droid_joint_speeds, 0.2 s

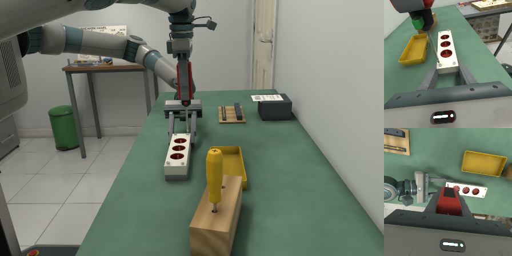R joints 109 -1 -107 76 -67 79 -108, 617 105 181, 0 0 -100, 0 -100 0, 42. L joints 72 49 -95 95 139 -39 100, 598 96 24, 0 -87 -50, -100 0 0, 58. Torso joints 646. Base. Camera 697 -825 443, -6 93 -37, 100 5 -4

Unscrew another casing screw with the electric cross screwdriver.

[-0.04, 0.00, -0.02, 0.03, -0.03, -0.04, 0.03, 0.75, 0.00, 0.00, 0.00, 0.00, 0.00, 0.00, 0.00, 0.63, 0.000, 0.000, 0.000, 0.00]
